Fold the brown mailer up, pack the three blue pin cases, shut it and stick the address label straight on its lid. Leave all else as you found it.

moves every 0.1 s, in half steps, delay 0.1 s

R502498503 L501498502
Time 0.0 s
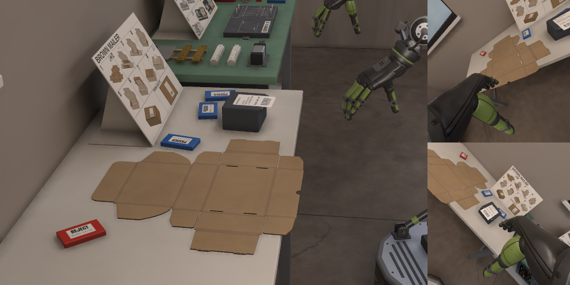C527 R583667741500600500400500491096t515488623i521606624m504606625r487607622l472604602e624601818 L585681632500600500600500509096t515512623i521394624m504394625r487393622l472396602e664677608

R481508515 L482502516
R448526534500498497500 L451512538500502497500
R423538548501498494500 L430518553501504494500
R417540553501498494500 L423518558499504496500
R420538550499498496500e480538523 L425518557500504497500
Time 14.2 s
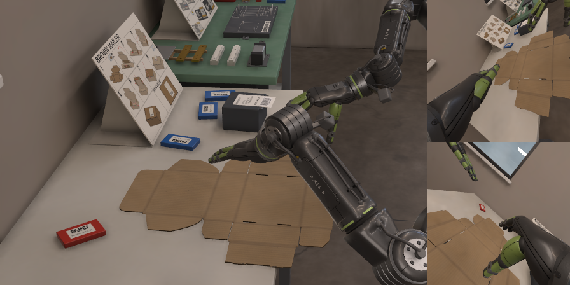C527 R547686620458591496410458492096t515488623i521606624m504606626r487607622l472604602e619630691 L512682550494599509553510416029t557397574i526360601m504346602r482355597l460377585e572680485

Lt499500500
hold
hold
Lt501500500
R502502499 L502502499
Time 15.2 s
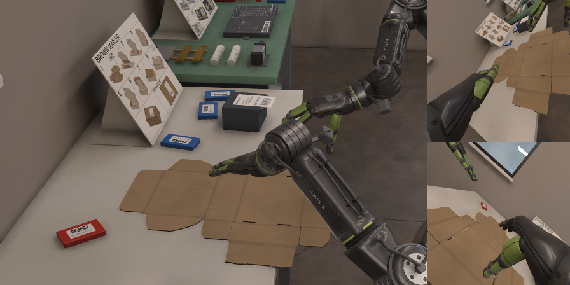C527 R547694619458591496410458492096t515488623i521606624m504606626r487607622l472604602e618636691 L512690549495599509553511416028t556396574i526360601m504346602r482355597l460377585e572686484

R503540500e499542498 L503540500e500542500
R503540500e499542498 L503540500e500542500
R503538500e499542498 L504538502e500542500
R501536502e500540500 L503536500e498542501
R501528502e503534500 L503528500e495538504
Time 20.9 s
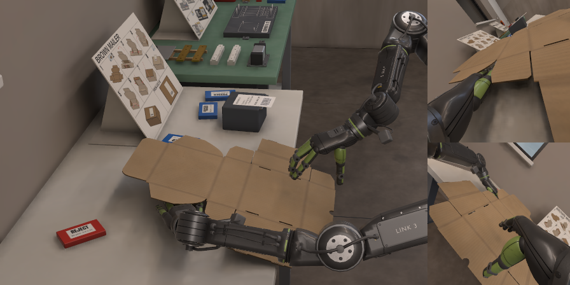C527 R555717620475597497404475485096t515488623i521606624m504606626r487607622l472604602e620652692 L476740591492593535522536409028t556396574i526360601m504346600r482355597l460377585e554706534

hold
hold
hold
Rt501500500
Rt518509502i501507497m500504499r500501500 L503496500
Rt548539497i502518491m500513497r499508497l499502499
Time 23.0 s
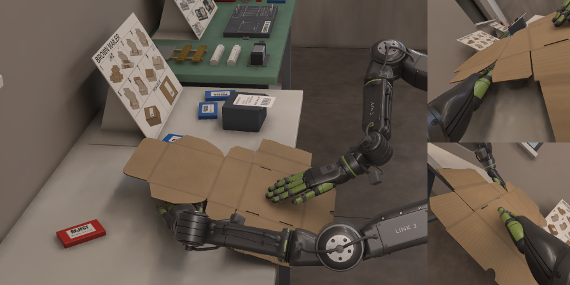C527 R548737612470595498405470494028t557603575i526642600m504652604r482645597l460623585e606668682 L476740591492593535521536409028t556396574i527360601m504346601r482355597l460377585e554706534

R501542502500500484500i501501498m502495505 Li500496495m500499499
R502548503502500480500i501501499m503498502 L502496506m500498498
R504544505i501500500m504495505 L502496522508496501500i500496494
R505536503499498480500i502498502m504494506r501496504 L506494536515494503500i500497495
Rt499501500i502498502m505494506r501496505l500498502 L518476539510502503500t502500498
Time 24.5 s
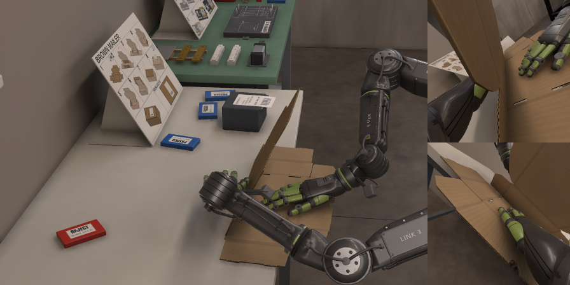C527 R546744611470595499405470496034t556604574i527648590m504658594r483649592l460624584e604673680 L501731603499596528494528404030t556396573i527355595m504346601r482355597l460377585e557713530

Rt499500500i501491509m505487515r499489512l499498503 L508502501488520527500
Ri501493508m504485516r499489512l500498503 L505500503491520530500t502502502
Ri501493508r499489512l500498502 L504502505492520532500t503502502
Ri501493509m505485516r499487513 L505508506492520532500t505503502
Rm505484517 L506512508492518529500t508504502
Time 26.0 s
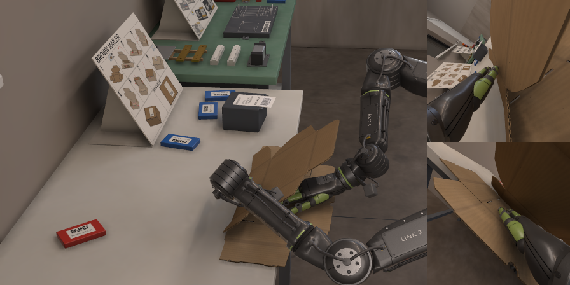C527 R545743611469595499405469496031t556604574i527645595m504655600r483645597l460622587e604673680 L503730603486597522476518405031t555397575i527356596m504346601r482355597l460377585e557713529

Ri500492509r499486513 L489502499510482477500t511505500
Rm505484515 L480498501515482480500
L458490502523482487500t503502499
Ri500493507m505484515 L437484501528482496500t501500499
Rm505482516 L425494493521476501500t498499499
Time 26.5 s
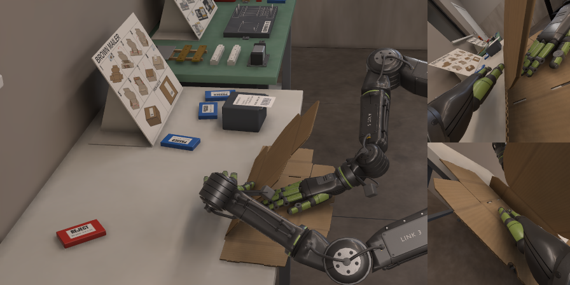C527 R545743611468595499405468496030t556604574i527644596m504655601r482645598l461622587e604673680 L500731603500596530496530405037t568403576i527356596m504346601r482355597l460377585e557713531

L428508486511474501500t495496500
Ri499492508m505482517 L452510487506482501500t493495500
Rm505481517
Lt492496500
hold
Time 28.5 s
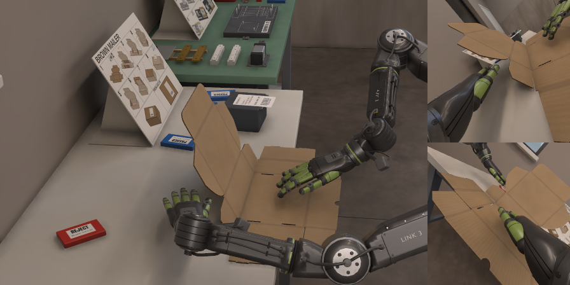C527 R554730617471596495405471486017t556604574i526639602m509632619r482635607l460622587e612662688 L480730578494591542512542410030t556396575i527356596m504346601r482355597l460377585e555707525

R559448578496468514500m496518485r500507493e636490591 L534476404491504507500
R556450571496470514500m497510491r500504496e641492575 L546472410489506509500
R536466546497480510500 L563466422487508513500e540516415
R515488516498492504500 L580464440482512516500e549514413
L586462460479514522500
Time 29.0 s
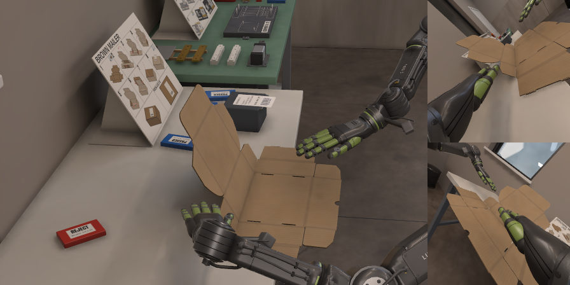C527 R566718633462591485416459465029t556604574i526644597m504653602r482644598l460622587e645659709 L491723553486593533503534406030t556396575i527356596m504346601r482355597l460377585e562710505

R500500500 L585464481477514523500
L579466522477516523500
L565472563477516523500
L557478588476514521500
L549480591479514522500
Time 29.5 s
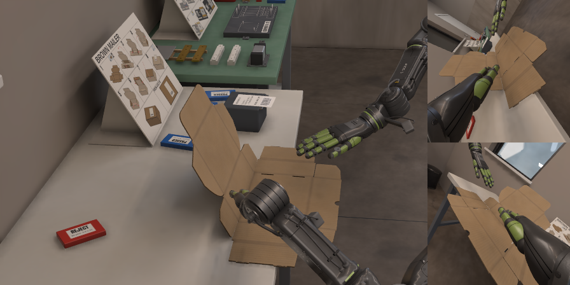C527 R566719633463591485415459465029t556604574i526644597m504653602r482644598l460622587e645660709 L510714557468593517485512402030t556396575i527356596m504346601r482355597l460377585e571711491

L531484562487510516500
L513492523
hold
hold
hold
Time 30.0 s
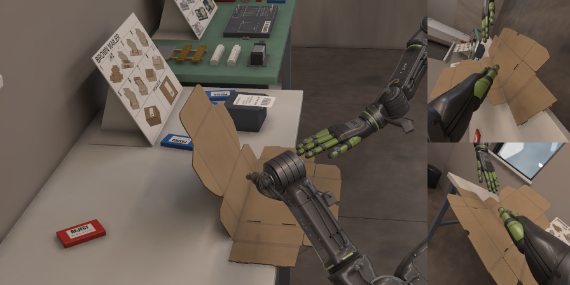C527 R566719633462591485415459465029t556604574i526644597m504653602r482644598l460622587e645659709 L515712567461591511479503402030t556396575i527356596m504346601r482355597l460377585e567710496

hold
L503496500
L504496499
hold
L503498500
hold
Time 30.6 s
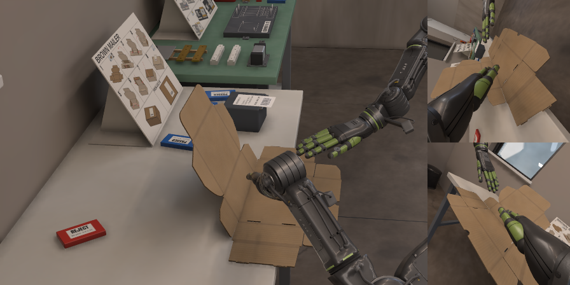C527 R566719633462591485415459465029t556604574i526644597m504653602r482644598l460622587e645659709 L516712567461591511478503402030t556396575i527356596m504346601r482355597l460377585e567710495

hold
Lt502501501i500501502l500499498
Lt515514508i498509509m500503503r500502502
Lt522542526i497520518m500518515r502509509l501501502
Lt505570541i496526520m500534520r503522518l505507508
Lt464587541i496525516m500536516r504528519l508510511
Lt444574523i498515508m500527507l509512511
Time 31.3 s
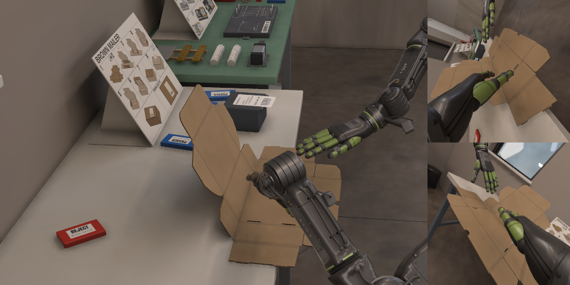C527 R565719633462591485415459465029t556604574i526644597m504653602r482644598l460622587e645660709 L516712567461591511478503402051t577436601i524375614m504366618r484366607l462380589e567710495

Lt455540507i499510505r502515506
Lt479521497r501509503
Lt492509497l501504503
Lt494505498
Rl500502498 Ll501503502
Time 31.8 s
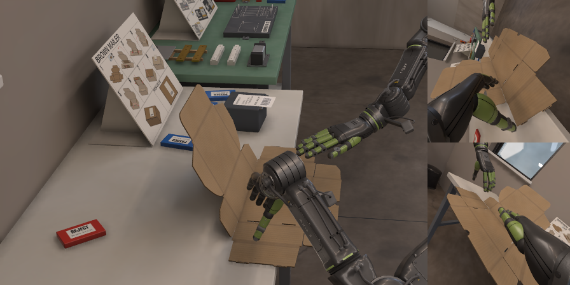C527 R565719633462591485415459465029t556604574i526644597m504653602r482644598l460622587e645660709 L516712567461591511478503402096t520511624i521393624m504393625r487392621l470393600e567710495

Rt505496502i500497503m500499501
Rt520476515i498488512m500492507r501497503
Rt519447533i496475520m500476517r503488511l502497504
Rt491421544i495469521m500463519r504474519l506490511
Rt446412534m500468512r504470518l509487513
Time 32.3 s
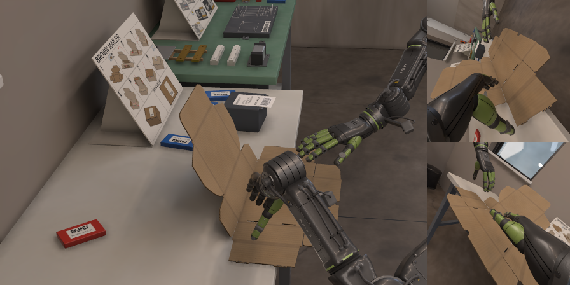C527 R565719633462591485415459465036t570590583i525635606m504647608r483642600l460623585e645660709 L516712567461591511478503402096t515512623i521394624m504393625r487393621l471396602e567710495

Rt444438516i499487507m500479506l509487511
Rt467469501r501488505l505492506
Rt490486497m500496501l502496503
Rt493494498l501498502
hold
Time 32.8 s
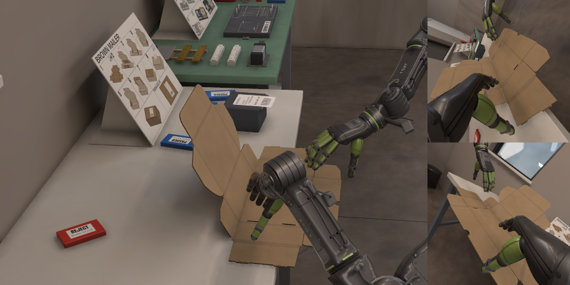C527 R566719633463591485415459465096t521491624i521605625m504607625r487608622l471606601e645660709 L516712567461591511478503402096t515512623i521394624m504393625r487393621l471396602e567710495

hold
hold
hold
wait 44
R512498496494496512500t500510502i500489501m500489500r500489500l500491504 L508502532t500484501i500515501m500511500r500512500l501508504
R524496491487494526500t500512502i500488501m500488500r500488500l500490505 L512508564t500482501i500516501m500513500r500513500l501509505
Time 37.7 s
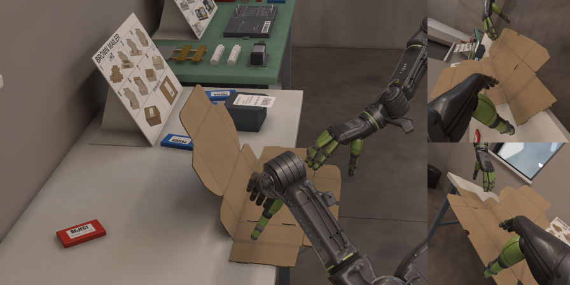C527 R565719633462591485415459465096t515488623i521604625m504607625r487607622l472603603e645660709 L516712567461591511478503402096t515512623i521394624m504393625r487393621l471396602e567710495

R528494493485494532500t500512501i500489500m500488500r500490499l500489505 L516508579t500485501i500513500m500512500r500512500
R528494493485494532500t500510499i500491499m500488500r500489500l500488502 L517506576500500500500t500493500i500505500m500512500r500512500l500506503
R528494490484494531500t500509499i500490499m500488500r500488500l500488501 L517508576i500501500m500501500r500507500l500509503
R527496489485494530500t500510500i500489500m500488500r500488500l500489500 L514510576t500489500i500506500m500501500r500506500l500508502
R524508489485494530500t500512500i500489500m500488500r500488500l500497500 L513510574t499498500i500504500m499505500r500502500
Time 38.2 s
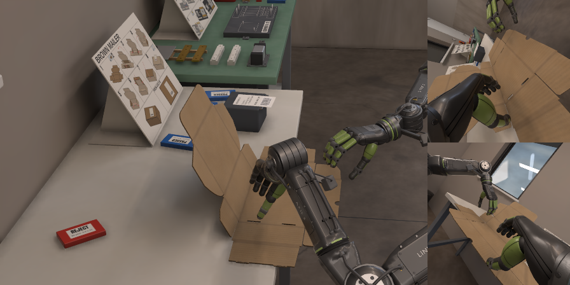C527 R572717630439574470434432468061t515507624i521583625m504584625r487585622l472581609e657681715 L520715589461591511478503402066t516492624i521412625m504410625r487413621l472411609e562713508

R521524488487494528500t500511500i500495500m500495500r500495500l500497500 L514510576t500490500i500506500m500505500
R509556493491496517500t500503500i500496500m500496500r500495500e513564490 L513512574t500504500i500501500m500504500
R493576491t500503500e487554487 L508518568t500504500i500499500
R460558475t500506499i500496499m500497499 L493538546
R439526464501500502500t500502500i500499500m500499500 L483554524i500499500m500501500
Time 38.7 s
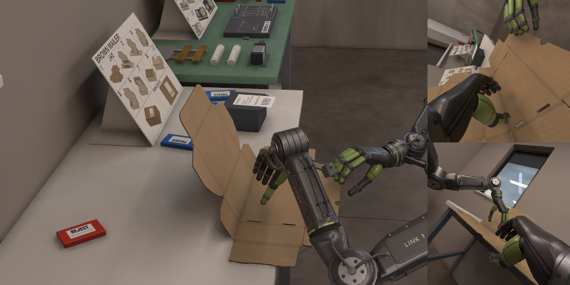C527 R572729627430560462446420472041t515518624i521574625m504575625r487575622l472577609e662699713 L522719609461591511478503402059t515489624i521416625m504415625r487415621l472413609e559715523

R456506471i500501500 L485550507
R484498487 L496536501
R502496499 L502528499
L503528498
L500530497
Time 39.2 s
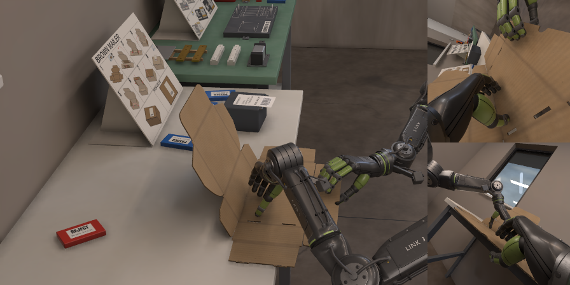C527 R565731622429560463447420472040t515520624i521574625m504574625r487575622l472577609e652704710 L520729611460591512478503402060t513491624i520416625m504416625r487415621l472413609e561719524

Lt503499501
Lt505499501
hold
Lt506499501i503499501
Lt507499501
R494500499
R492502499 Lt508499500i504499500
hold
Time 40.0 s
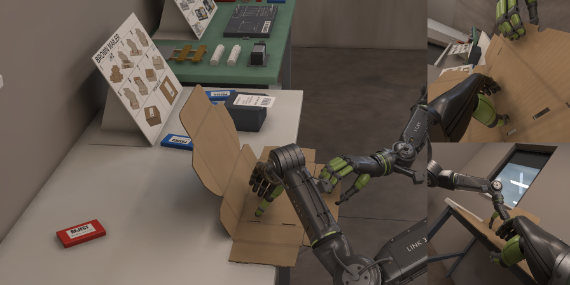C527 R565731622429560463447420472040t515520624i521574625m504574625r487575622l472577609e651704710 L520729611459590512479504402060t512491624i520416625m504416625r487415621l472413609e561720523

R496502501 Lt508499500
Lt508499501
Lt508499501i503499501
R497498500 Lt509499501
R496480501 Li503499501
R494460499
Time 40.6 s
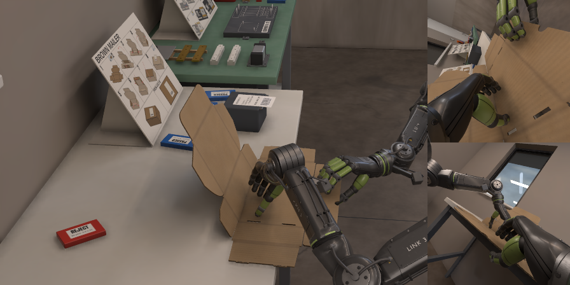C527 R564731622429560463447420472040t515520624i521574625m504574625r487575622l472577609e651704710 L520729611459590512479504402060t513491624i521416625m504416625r487415621l472413609e561720524

R492448499502506496500e481456508 Lt509498500
R487442500502512493500e468444505
R478444502504518489500 Lt510498500
R468448505506524485500t500505499 Li503498500
R459456507508526484500t500507499
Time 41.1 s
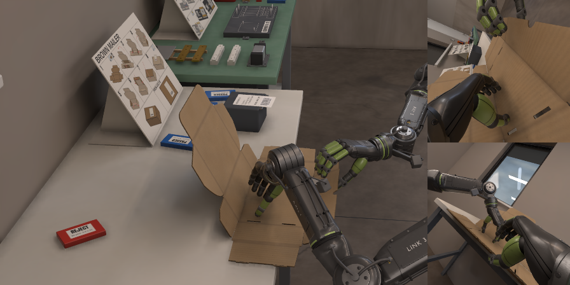C527 R561718623429564470441423475045t515514625i521574625m504574625r487575622l472577609e645693711 L520729611459590513478504402060t514491624i521416626m504416625r487415621l472413609e561720523

R452464507508528484500t499510499
R445476511505528483500t499512499e436448471
R440488512505526483500t498513499e441458467 Lt510498501
R439500513504526482500t498513499e444472465 Lt511498501e508506494
R439512513502528483500e447484463 Lt511499501e506510495
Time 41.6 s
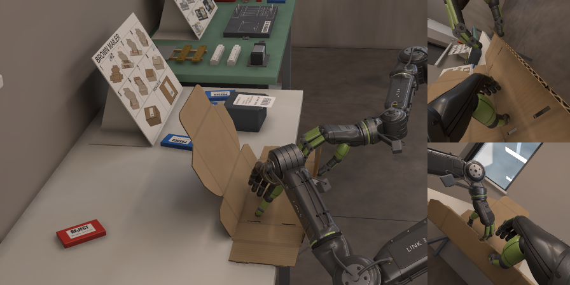C527 R550711626435576490425435488043t516516625i521574625m504574625r487575622l472577609e629680704 L520729611459590512479504402060t514490624i521415625m504416625r487415621l472413609e561720523

R444526513501526489500t499510498e453502466 L502530499498502494500i502499500
R452532513501522494500e462512469 Le508514501
R467526510500514497500
R487516506 Lt511499500
Rt500503500
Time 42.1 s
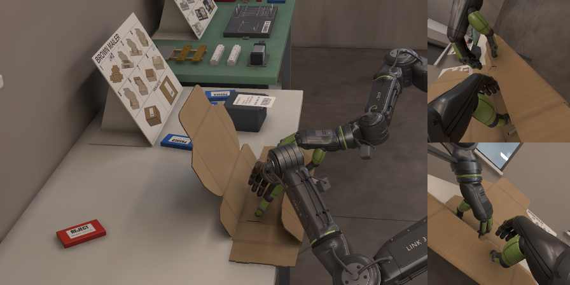C527 R538716629442582503418442503036t515523623i521574625m504574625r487575622l472577609e618679696 L520729611459590512478503402060t514491625i522415625m504416625r487415621l472413609e561720524

R495506504
R514494499499490506500t499502500
R535480493499480508500t499501501 Lt512499500i501500500
R553478489497474512500t500500501
R560488488497470515500t500499501
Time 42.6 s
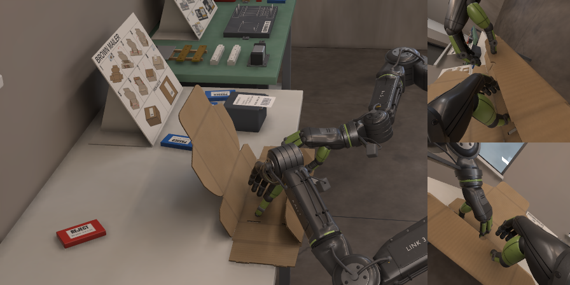C527 R542713628440580499420440498035t514524624i521574625m504574625r487575622l472577609e621678699 L520729611459591512478503402060t514491624i521415625m504416625r487415621l472413609e561720524

R565500489497470515500t500498500e562522540 Le508512497
R566506494495470517500t501498500e572528540 Li501500501
R553514525496472514500t501497500e598524547
R536520558496476508500 Lt513498501
R525522580497478505500
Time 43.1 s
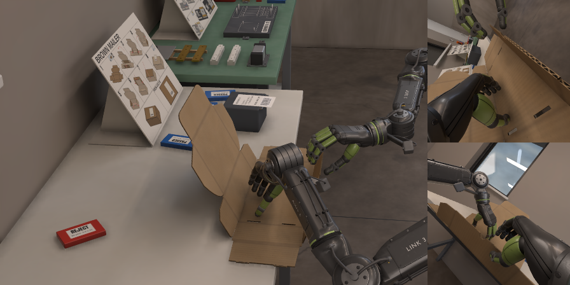C527 R558712627432571481432429480038t515521625i521575625m504574625r487575622l472577609e640684710 L520729611459591513478504403060t514491624i521416626m504416625r487415621l472413609e561720524

R517522586498480504500
R511522573498484501500
R507516551498490501500 Lt509499500
R504510538498492501500 Lt503494500i500502500m500502500
R502508534498492501500e537518499 Lt502488499i500505499m500503499
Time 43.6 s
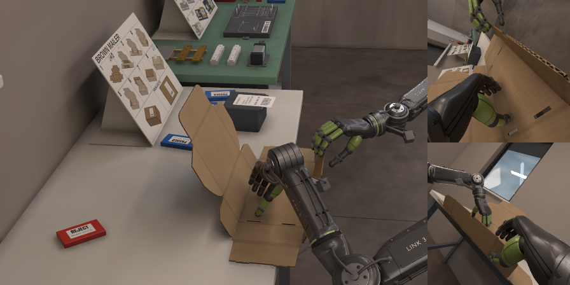C527 R564717646433567469439426471040t515520625i521574625m504574625r487575622l472577609e668689715 L520729611459591512478503403060t514491625i521417626m504416625r487415621l472413609e561720524

R503510533500494500500e531526494 Lt502485499i500507499m500504499
R499508521e519522495 Lt503488500i501506500m500502500
R498504507e508514497 L498528497t504492500i502504501m500499501
Re503502500 Lt505498500i502502500
Lt505500500m500498500
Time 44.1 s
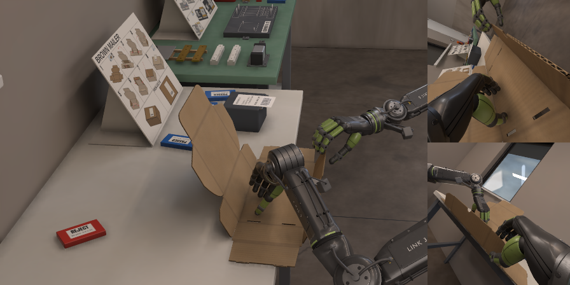C527 R565719653434567466441426469040t515520625i521575625m504574625r487575622l472577609e675694714 L520729611460591513478504403053t510486624i519417625m504419625r487415621l472413609e561720524

Lt505501501i502501501
R493502501t500495500i500505500m500505500r500505500l500505500 Lt505502501i502501501m500499500
R481510505500498500500
R467514510502496499500 Lt505502500i502499500m500499500
R452500513502490493500t500498500
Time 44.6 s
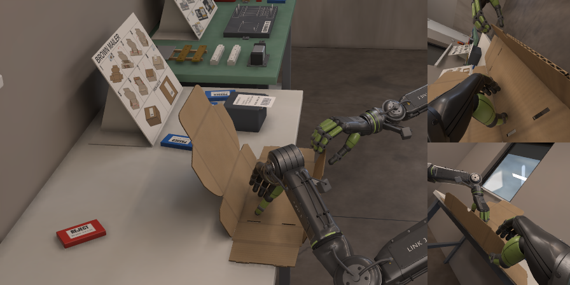C527 R564719653434567466441426469045t515517625i521577625m504577625r487577622l472580610e674696714 L520729611460591513478505403055t510487624i519417625m504417625r487415621l472413609e562720524

R438482508507482489500e439504497 Lt505503501
R432478495510476487500
R431480478510474484500
R439484459510472484500
R453488448512472486500
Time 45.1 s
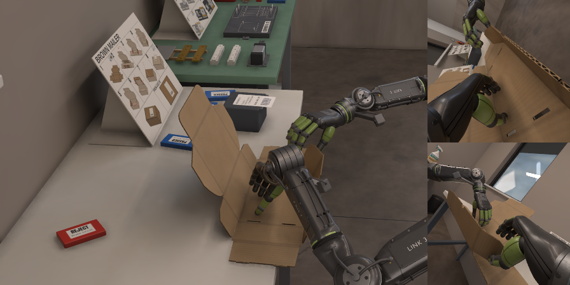C527 R549717653448575459441434454051t515513625i521579625m504579625r487580622l472581609e656698712 L520729611460591513478504403055t510487624i519417625m504416625r487415621l472413609e562720524

R469494448513472490500
R482498451511470491500t501502500
R492502455509468493500
R498504456508466494500
R505506458508466497500
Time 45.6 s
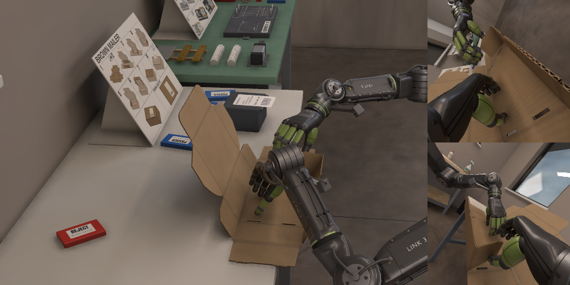C527 R542716640469584456452446431051t515513625i521579625m504579625r487580622l472581609e636696706 L520729611460591513478504403055t510487624i519417625m504416625r487415621l472413609e562720524

R511508459508468497500t501503499
R518510458509472495500
R521512463508478497500
R514508479503488498500
R502504496499498498500
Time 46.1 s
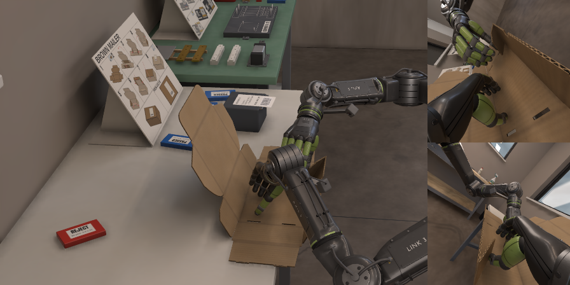C527 R547718629484588456471453417049t515515624i521579625m504579625r487580622l472581609e626696701 L520729611460591513478504403055t510486624i519417625m504416625r487415621l472413609e561720524

R485494520496512501500
R473488540494526502500t500500501
R475488545491532505500
R483490544489536506500t500499501
R492494545489538506500
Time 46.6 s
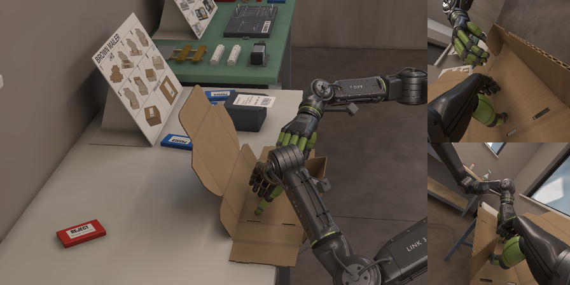C527 R543716634477586455461449423049t515516624i521579625m504579625r487580622l472581609e630696703 L520729611460591513478504403055t511486624i519417625m504416625r487415621l472413609e561720524

R499496547491536507500t500499500
R510500551491534507500
R517502560491530507500
R514500578494520505500
R503500592499510498500
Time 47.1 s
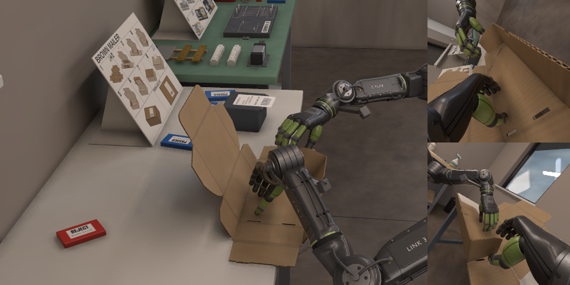C527 R544715649456579458443439445050t515514625i521579625m504579625r487580622l472581609e647697710 L520729611460591513478504403055t510486624i519417625m504416625r487415621l472413609e561720524

R488508576500512484500
R474516554500518474500
R466518537500522472500
R465518533501524469500
R466518534501524469500
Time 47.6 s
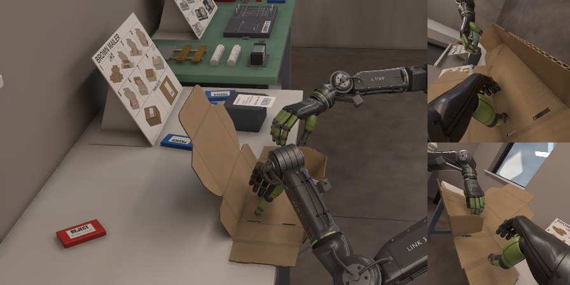C527 R541718667462585463427448455050t515514625i521579625m504579625r487580622l472581609e649693712 L520729611460591513478504403055t510487624i519417625m504416625r487415621l472413609e562720524

R466520532502522470500
R466520532502522470500
R466520532502524470500
R468520533502524470500
R465520530502522470500
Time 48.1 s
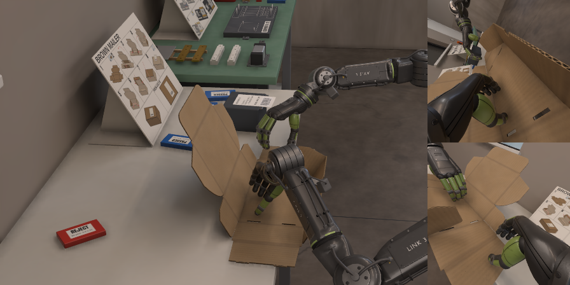C527 R533724677481593469407473474050t515514625i521579625m504579625r487580622l472581609e638685709 L520729611460591513478504403055t510487624i519417625m504416625r487415621l472413609e562720524

R455522520500522472500e437458466 Le505508496
R445524508501520476500e427448453
R428522480504512486500t496504500e420474441
R422522457t495507500e424498435
R450520463t496509500e456512461
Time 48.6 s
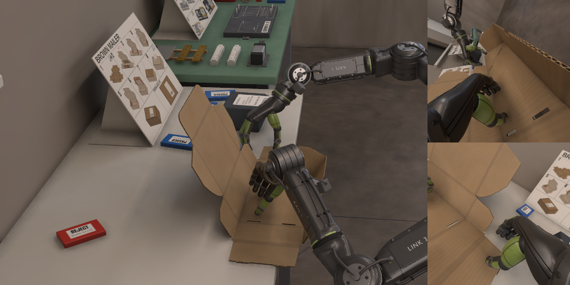C527 R524727681498596471401495491056t518508625i521579625m504579625r487580622l472581609e620675698 L520729611460591513478504402055t510486624i519417625m504416625r487415621l472413609e562720524

R481520482t498514500e489510489
Rt500517499
Rt500519499
Rt500520499
R495520497t500518499
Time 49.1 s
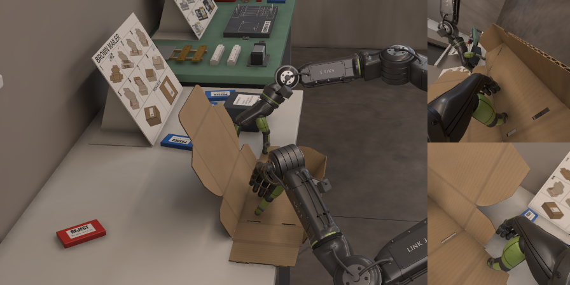C527 R516727676499596473400497492056t514508624i521579625m504579625r487580622l472581609e614675693 L520729611460591513478504402055t510486624i519417625m504416625r487415621l472413609e561720524

R500518484t501515500i500488501m500488500r500488500l500489500e507488505
R510512461498498504500t501514500i500488500e510450503
R526508452t502502500i500499500m500499500r500494500l500495500e517428502
R545496467498494501500t503511499i500496499m500498499r500498500l500497500e532440515
R556480484498492501500t503521494i499489497m500494498r500499500e545456528
